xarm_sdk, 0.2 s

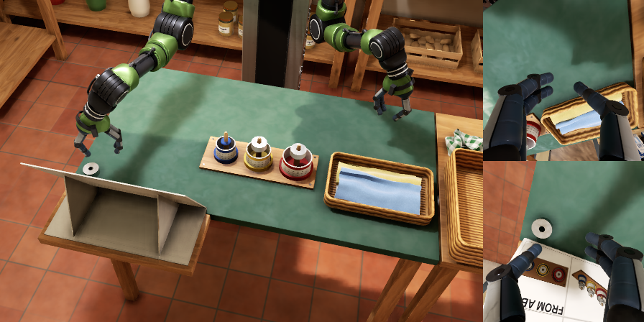R 682 -379 102, -1 1 -100, -49 87 1, 67, tips 0 -43 145, 12 42 147, -12 41 147. L 347 439 127, 0 0 -100, 50 86 0, 31, tips 0 25 145, 12 -23 146, -12 -23 147. Base. Camera 1524 223 1187, -63 -13 -76, -22 97 1
right.set_servo_cartesian([681.7, -378.7, 102.0, 179.5, -0.2, -150.8])
right.set_gripper_position(450)
right.move_thumb(0.0, -42.6, 145.2)
right.move_index(11.5, 41.5, 146.9)
right.move_middle(-11.5, 41.0, 146.7)
left.set_servo_cartesian([347.2, 439.3, 127.3, 179.8, 0.1, 149.7])
left.set_gripper_position(207)
left.move_thumb(0.0, 24.5, 145.3)
left.move_index(11.5, -23.2, 146.5)
left.move_middle(-11.5, -23.2, 146.5)
base.move(0.0, 0.0, 0.0)

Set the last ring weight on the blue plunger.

right.set_servo_cartesian([692.2, -409.4, 80.5, 179.9, 0.1, -153.5])
right.set_gripper_position(454)
right.move_thumb(0.0, -42.8, 145.2)
right.move_index(11.5, 41.9, 146.9)
right.move_middle(-11.5, 41.3, 146.7)
left.set_servo_cartesian([347.3, 439.3, 127.2, 179.8, 0.1, 149.7])
left.set_gripper_position(209)
left.move_thumb(0.0, 24.6, 145.3)
left.move_index(11.5, -23.6, 146.8)
left.move_middle(-11.5, -23.5, 146.4)
base.move(0.0, -0.1, 0.0)
